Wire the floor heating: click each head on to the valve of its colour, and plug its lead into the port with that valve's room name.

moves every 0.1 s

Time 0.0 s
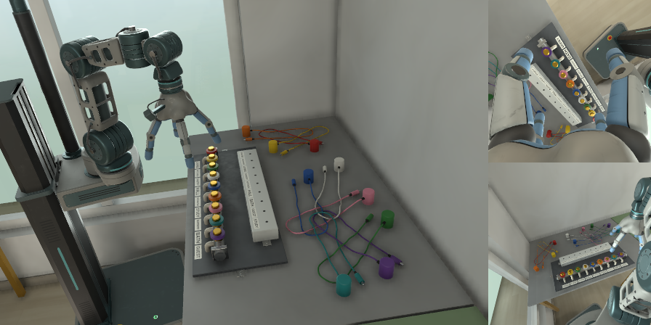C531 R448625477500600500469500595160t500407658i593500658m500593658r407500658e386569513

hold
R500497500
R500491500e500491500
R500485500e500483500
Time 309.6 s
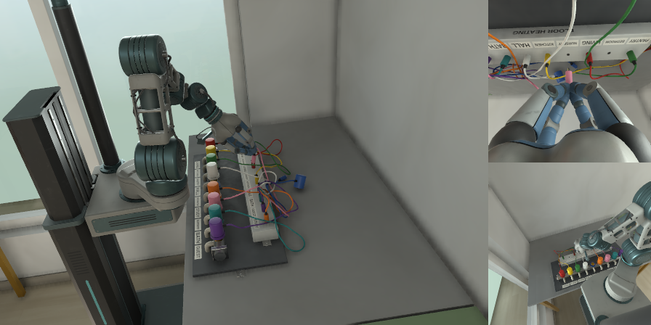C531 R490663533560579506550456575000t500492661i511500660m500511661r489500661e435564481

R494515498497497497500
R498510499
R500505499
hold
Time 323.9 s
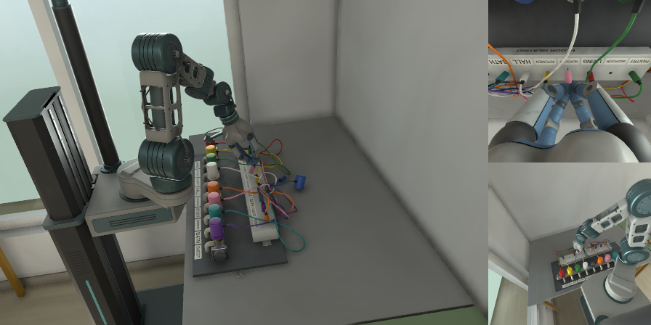C531 R491672534530595503560479577000t500492661i511500660m500511661r489500661e443564485

R501498500499500517500
R501498500499500515500
R501500500499500513500
R501500500499500508500
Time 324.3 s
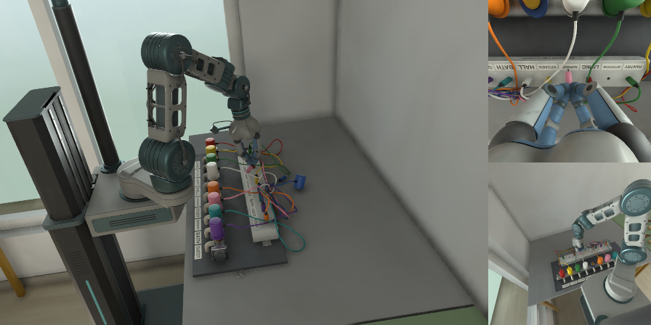C531 R491672534508600501563494577000t500492661i511500660m500511661r489500661e448565487

hold
hold
hold
hold
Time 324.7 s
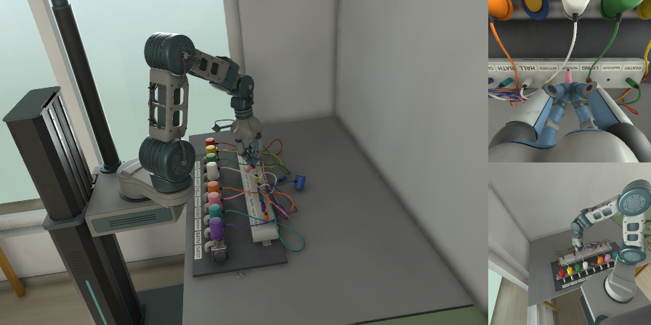C531 R491672534506600500563496577000t500492661i511500660m500511661r489500661e449565488

hold
R500497500
R500495500
R499493500501500497500
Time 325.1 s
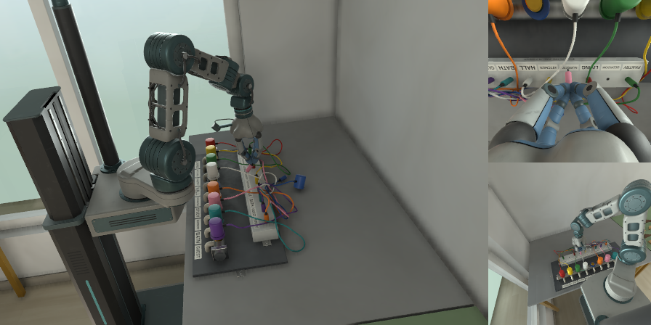C531 R491671533506600500563496577000t500492661i511500660m500511661r489500661e449565487

R498493499501500492500
R497495499501500488500
R497497500501500485500
R496498500501500483500
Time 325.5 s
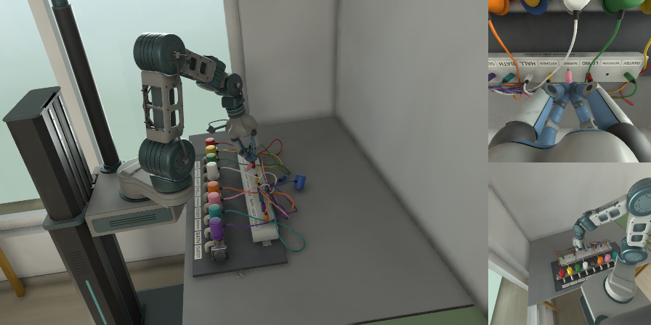C531 R490669533521598502562485577000t500492661i511500660m500511661r489500661e443564483

R496499499501500483500e486499494
R496499499501500483500e488500498
R496499499501500483500
R497499500501500483500
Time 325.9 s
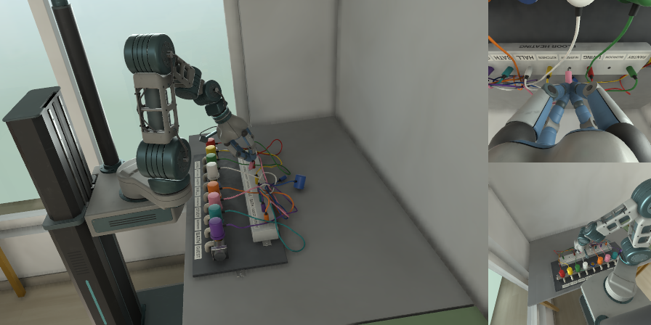C531 R489668533545589504556468577000t500492661i511500660m500511661r489500661e439563481

R497500500501500484500
R498500500501500488500
R499500500500500492500
R499500500500500496500
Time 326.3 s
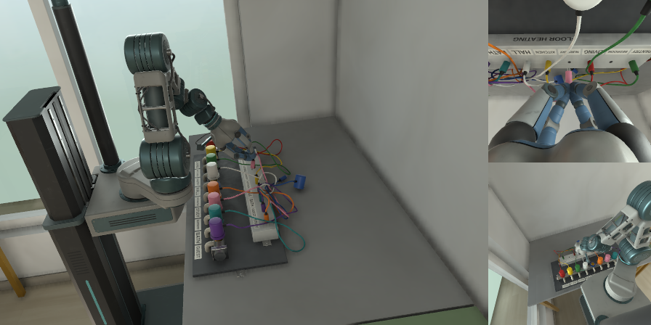C531 R489667533560579506549457576000t500492661i511500660m500511661r489500661e437564485

hold
hold
hold
hold
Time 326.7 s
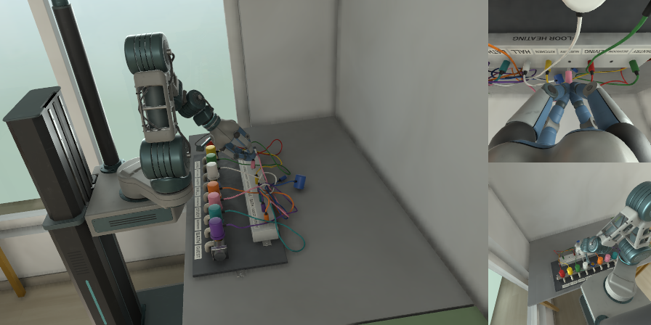C531 R489667533561579506548456576000t500492661i511500660m500511661r489500661e436564486

hold
hold
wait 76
R501503500
R502507500
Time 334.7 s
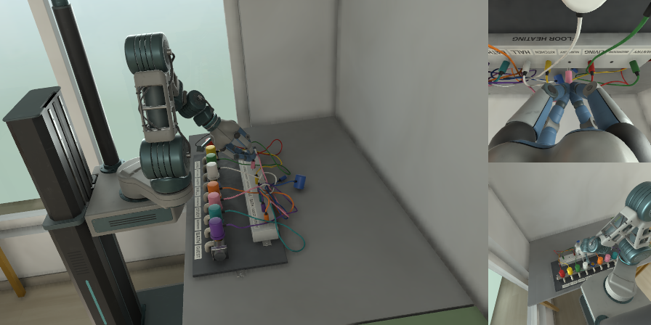C531 R489668533561579506548457576000t500492661i511500660m500511661r489500661e436564486

R503511501
R503512502
R504510501e498505510
R505507501e497505506
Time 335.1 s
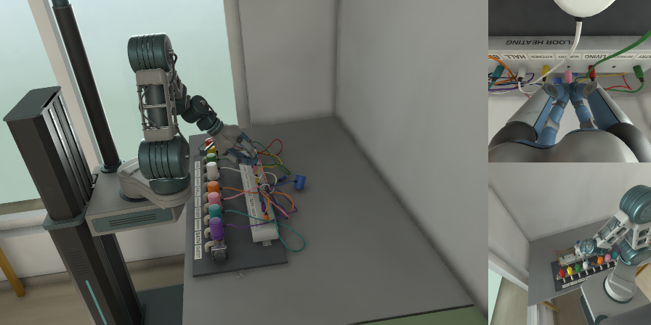C531 R491673534561579506549457576000t500492661i511500660m500511661r489500661e437566491

R506505500
R507504501
R506503501
R503502500
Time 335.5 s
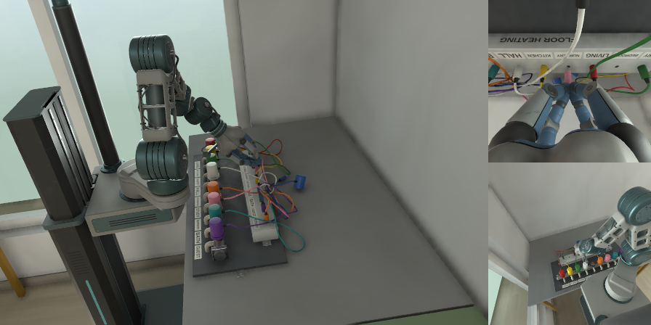C531 R493674534561579506548457576000t500492661i511500660m500511661r489500661e437567493

R501500499500500505500
R500499499499500510500
R500498500499500514500
R500497500499500516500
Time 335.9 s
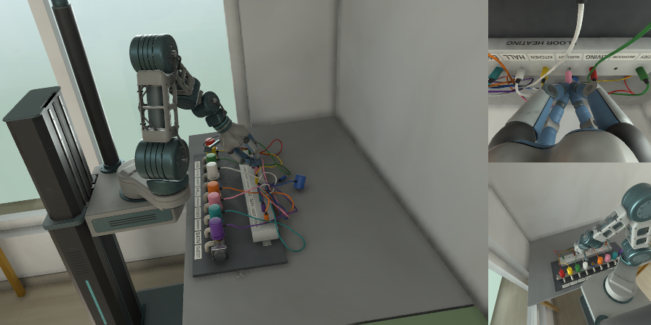C531 R493674534549587505554465576000t500492661i511500660m500511661r489500661e439565489

R500497500499500517500
R500498500499500517500
R500499500499500517500
R500499500498500517500
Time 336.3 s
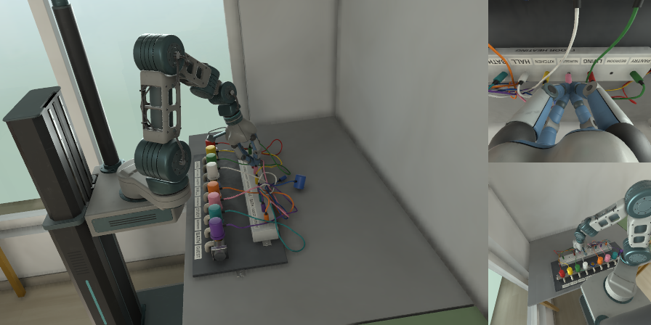C531 R492673534526596503561481577000t500492661i511500660m500511661r489500661e443565486

R500499499499500516500
R501500499499500513500
R501501499499500508500
hold
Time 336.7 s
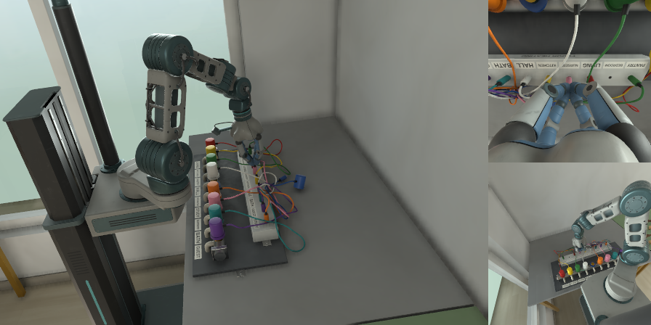C531 R492673533511599501563493578000t500492661i511500660m500511661r489500661e448566487

hold
hold
hold
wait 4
R500504500
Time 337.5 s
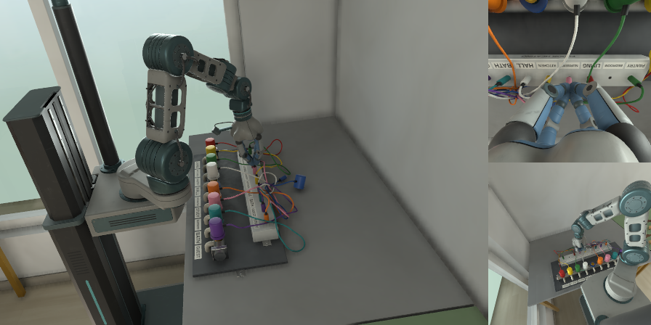C531 R492673534511599501563493578000t500492661i511500660m500511661r489500661e448566487

R500506500
R500509500m500485492
R500511499
R500512499
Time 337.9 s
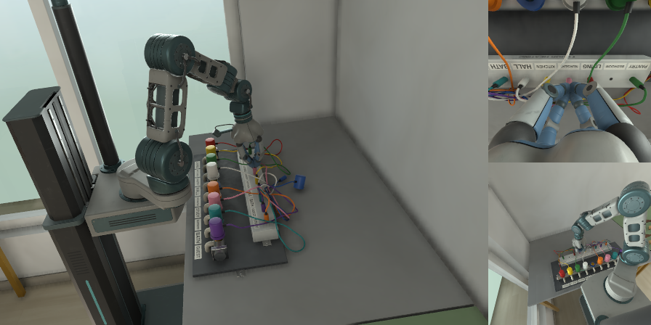C531 R492675534511599501563492578000t500492660i511500660m500510660r490500661e449566489

R500513499
R499514499i485500492
R499513499500500500500t500512494r515500492
R499512499
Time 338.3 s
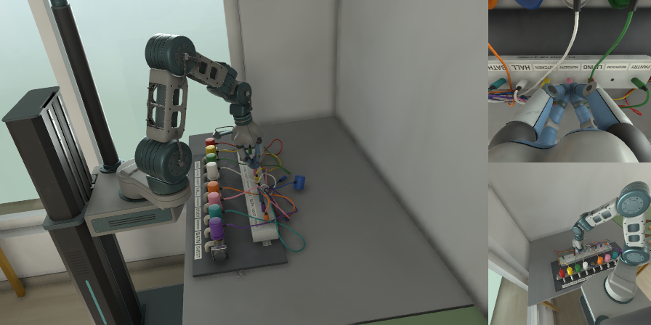C531 R492676534512599502563491577000t500493660i510500660m500509660r491500660e450567489

hold
hold
R499510499t500508495i490500494m500490494r511500494
R499507499t500493498i504500497m500505498r495500498
R499504499t500477499i520500497m500521498r479500498
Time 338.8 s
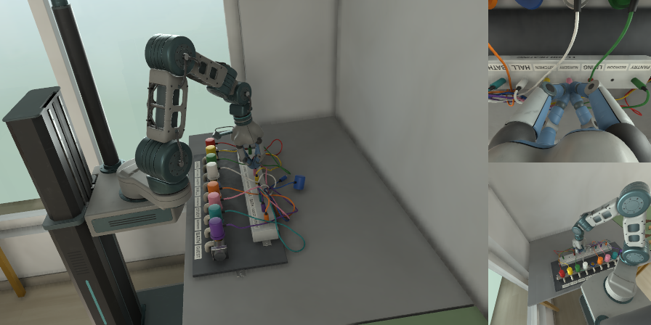C531 R492676534511599502563492578002t500489659i513500659m500511658r489500658e449567489

R500499499t500470500i524500498m500527499r473500498
R501491500500502501500t500479499m500526499r471500499
R504481500500505500500m500513499r478500498
R510470498501512500500m500504500r484500499
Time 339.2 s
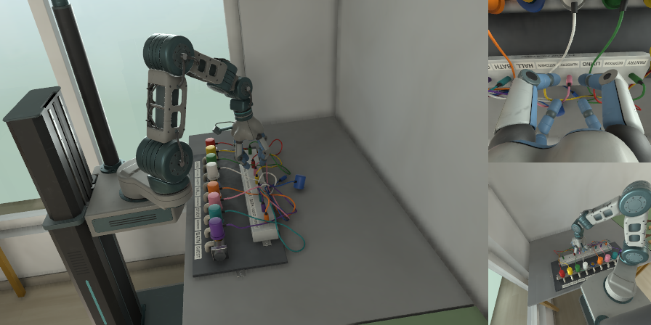C531 R493671533510599501566492574054t500464658i535500658m500537657r461500656e448566487

R517461497502521501500r489500500
R522462497503532502500r499500502
R525469497503540502500r506500502
R524481496503545502500r508500501
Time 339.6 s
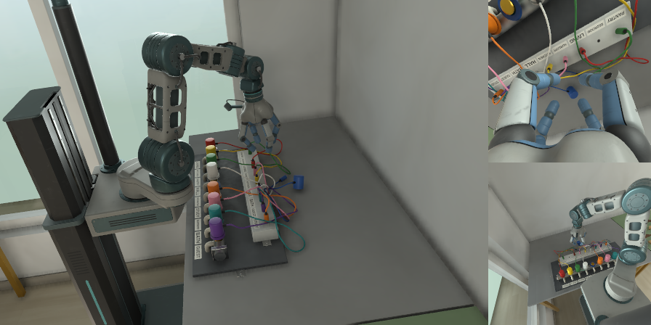C531 R502656532508600501594492534054t500464658i536500658m500537658r459500657e449565484

R521491496503546502500r506500500
R519497497503546502500
R518499498503546501500r502500500
R518501498503546501500
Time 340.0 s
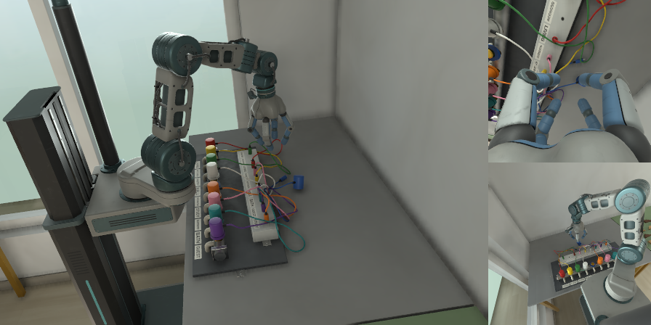C531 R510655531506600500594495467054t500464658i536500658m500537658r463500657e454566487

R519503497502546502500
R522510496502546502500
R526517496502545501500e523512508
R529526495501545501500
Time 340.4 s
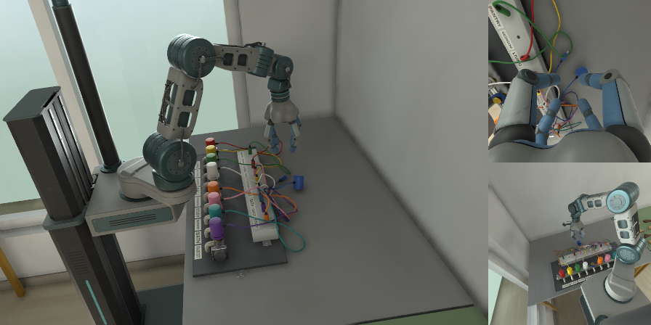C531 R520660530502600500553499415054t500464658i536500658m500537658r463500657e462569490

R530532494501544501500
R527535496501537501500
R522533497500529501500
R513525497500518500500
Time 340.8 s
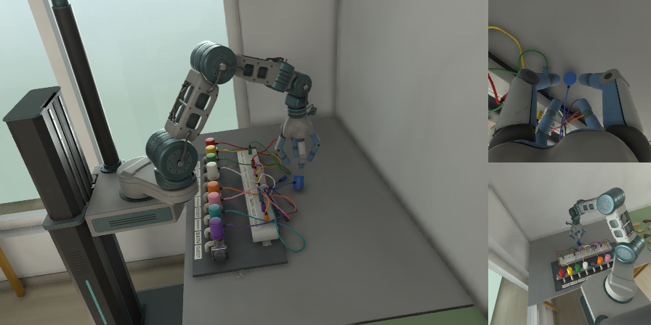C531 R531674528500600500506500400054t500464658i536500658m500537658r463500657e474576495

R506517499500508499500
hold
R500502499
R500500500500500500500
hold
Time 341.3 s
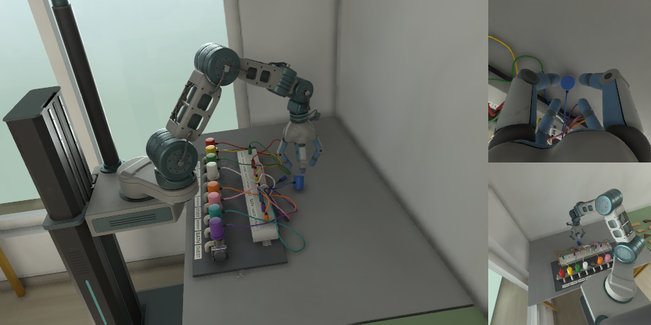C531 R532677528500600500502500400054t500464658i536500658m500537658r463500657e476577496

hold
R500502501498500501500
R500504501495500502500
R500507503491500504500
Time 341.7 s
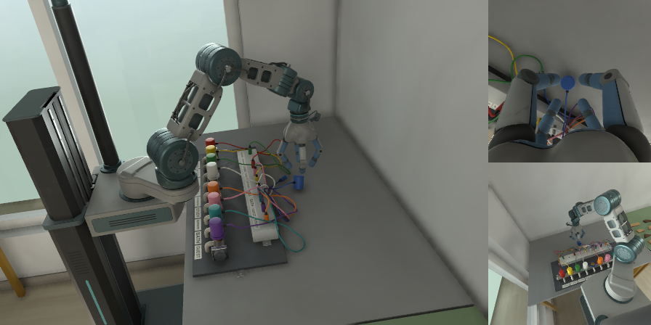C531 R531678528499600496502496400054t500464658i536500658m500537658r463500657e477578498

R500510505487500505500
R499512506485500506500
R499512506484500506500
R498513503486500505500
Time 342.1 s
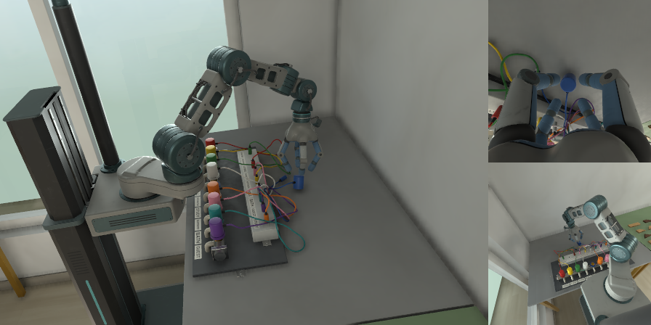C531 R531682529491597477503477403054t500464658i536500658m500537658r463500657e483584512

R498516501489500504500
R497517497494500503500
R498517496
R498513495499500500500
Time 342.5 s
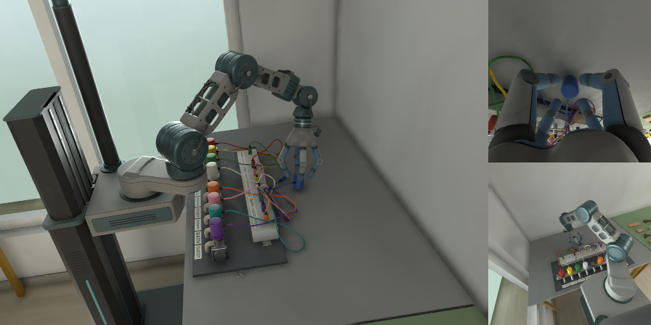C531 R530689529487594467504467406054t500464658i536500658m500537658r463500657e487590519

R498509496
hold
R500501499
hold
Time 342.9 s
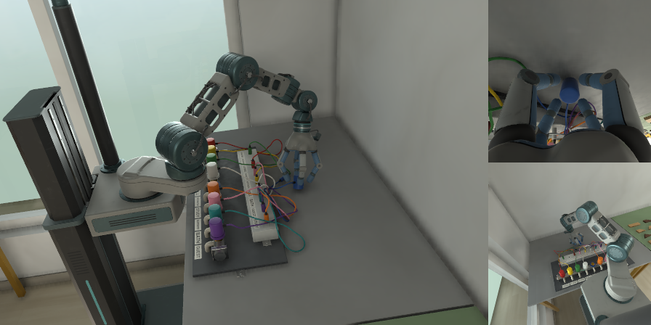C531 R530691528487593467504467406054t500464658i536500658m500537658r463500657e488591519

hold
Rt500506500i494500500m500495500r505500500
hold
Rt500506500i494500500m500495500r505500500
Rt500506500i494500500m500495500r505500500
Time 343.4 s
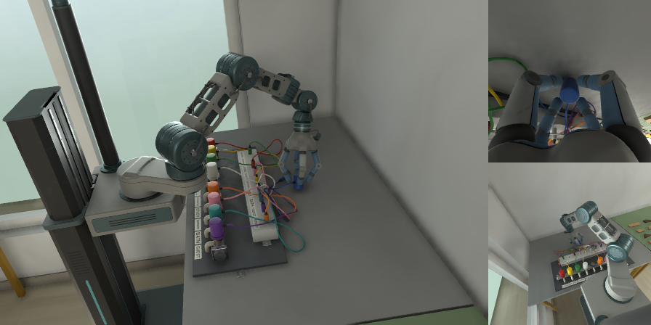C531 R530691528487593467504467406043t500470658i531500658m500532658r468500657e488591519

Rt500506500i494500500m500495500r505500500
Rt500506500i494500500m500495500r505500500
Rt500506500i494500500m500495500r505500500
Rt500503500i494500500m500495500r505500500
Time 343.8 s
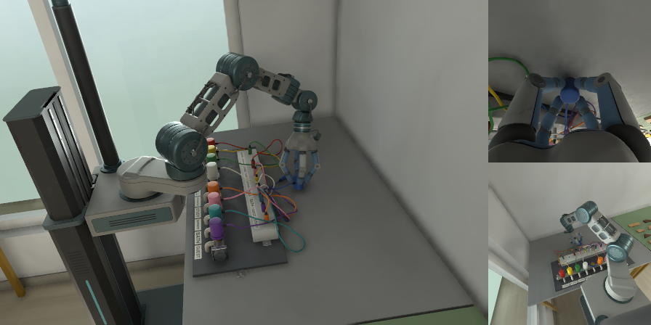C531 R530691528487593467504467406032t500476658i525500658m500528658r473500657e488591519

Rt500502499i498500499m500498499r501500500
Rt500514493i479500489m500479490r520500491
Rt500526484i462500474m500461475r537500476
Rt500534477i452500461m500452462r547500463
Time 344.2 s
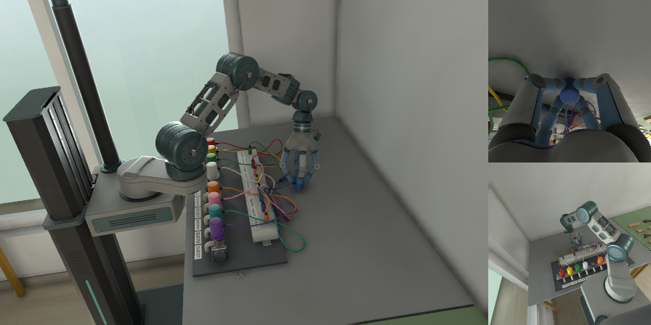C531 R530691528487593467504467406029t500478657i523500657m500526657r475500657e488591519

Rt500532478i454500463m500452463r546500464
Rt500531479
hold
Rt500531480
R500498500
